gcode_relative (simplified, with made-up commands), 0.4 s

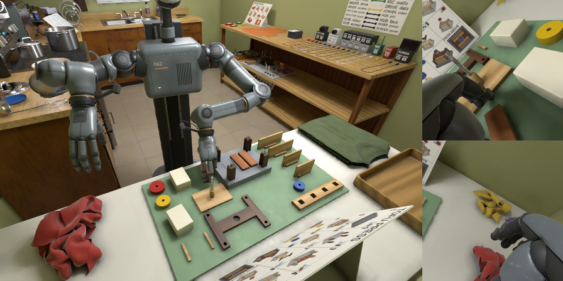R 584 -313 253, 1 0 -100, 99 -17 1, 96, tips 17 -13 122, 29 106 123, 6 107 125, -18 107 121. L 535 25 41, 1 0 -100, -99 11 -1, 96, tips 17 12 122, 29 -105 124, 6 -107 124, -13 -40 66. Camera 1155 -154 672, -76 25 -60, 31 95 0

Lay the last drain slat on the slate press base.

T2 G91 G1 X-0.1 Y0.0 Z-15.8
